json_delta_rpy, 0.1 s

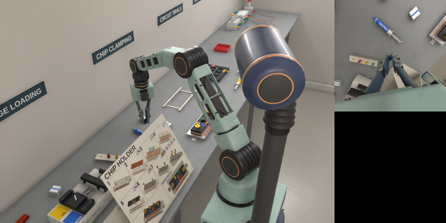R 558 -223 167, 0 0 -100, -68 -74 0, 11. Base. Camera -165 788 1011, 43 -72 -55, -87 -49 -4

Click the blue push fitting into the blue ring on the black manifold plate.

{"arm": {"position": {"x": -15.6, "y": -18.5, "z": 0.1}, "rotation": {"roll": 0.1, "pitch": -0.1, "yaw": 3.2}, "grip": 0.00}}
